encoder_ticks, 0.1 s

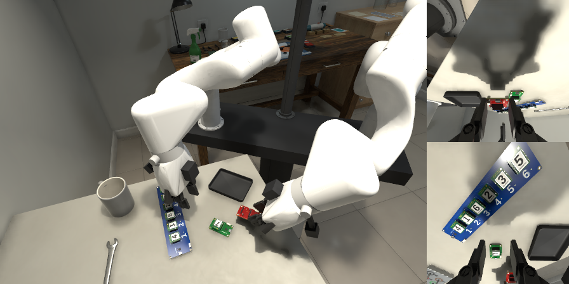R joints -102 -61 89 109 72 85 67, 570 -194 87, 2 17 -98, -99 12 0, 39. L joints 12 25 14 108 41 45 78, 552 0 67, -7 -57 -82, 99 -13 0, 34. Camera 880 31 586, -70 -30 -65, -35 94 -7
887,1354,3063,3290,2862,3019,2806,39,2185,2336,2208,3273,2515,2554,2935,34

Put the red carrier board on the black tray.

887,1354,3063,3290,2862,3018,2806,39,2210,2300,2227,3321,2532,2522,2950,0
